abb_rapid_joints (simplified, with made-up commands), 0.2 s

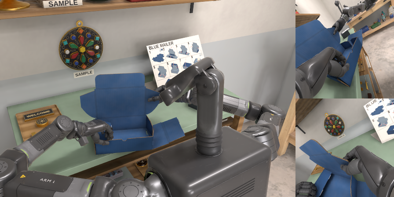R joints 68 63 -55 117 52 -31 104, 572 -147 963, 27 89 -37, 96 -28 2, 0, tips 16 39 124, 21 52 125, 4 51 125, -13 49 121, -28 49 109. L joints 106 55 -104 103 142 -36 -57, 496 101 867, 2 -39 -92, -23 89 -38, 2, tips 23 -45 119, 20 -61 124, 4 -62 124, -13 -65 122, -28 -65 109. Torso joints 170. Base. Camera -299 414 1569, 73 -46 -51, -52 -86 4
T_ROB_R: MoveAbsJ [68.5,62.8,-55.2,117.2,52.2,-31.2,104.1], v10, fine, tool0;
T_ROB_R: g_MoveTo 0.0;
T_ROB_R: Set_thumb [15.6,38.9,123.9];
T_ROB_R: Set_index [21.0,52.4,125.4];
T_ROB_R: Set_middle [4.1,51.1,125.2];
T_ROB_R: Set_ring [-12.8,48.8,121.1];
T_ROB_R: Set_little [-28.0,49.0,109.5];
T_ROB_L: MoveAbsJ [106.0,55.0,-103.5,103.0,141.7,-36.3,-57.4], v10, fine, tool0;
T_ROB_L: g_MoveTo 2.1;
T_ROB_L: Set_thumb [22.8,-44.8,119.3];
T_ROB_L: Set_index [19.7,-61.4,124.0];
T_ROB_L: Set_middle [4.1,-62.4,124.0];
T_ROB_L: Set_ring [-12.8,-64.8,122.4];
T_ROB_L: Set_little [-27.5,-64.7,109.4];
Set_torso [170.5];
Set_base [0.0,0.0,0.0];

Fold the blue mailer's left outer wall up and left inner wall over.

T_ROB_R: MoveAbsJ [68.6,62.7,-55.3,117.0,52.5,-31.3,103.9], v10, fine, tool0;
T_ROB_R: Set_thumb [18.2,60.6,114.9];
T_ROB_R: Set_index [20.1,40.2,120.5];
T_ROB_R: Set_middle [4.5,46.1,122.9];
T_ROB_R: Set_ring [-12.2,46.1,119.7];
T_ROB_R: Set_little [-28.0,48.9,109.4];
T_ROB_L: MoveAbsJ [101.7,52.4,-99.1,97.4,144.8,-43.4,-66.0], v150, fine, tool0;
T_ROB_L: g_MoveTo 0.0;
T_ROB_L: Set_thumb [15.8,-59.8,112.3];
T_ROB_L: Set_index [19.9,-45.5,118.9];
T_ROB_L: Set_middle [4.1,-54.4,122.0];
T_ROB_L: Set_ring [-11.8,-59.8,120.4];
T_ROB_L: Set_little [-27.3,-61.6,109.2];
Set_base [0.1,0.1,0.0];
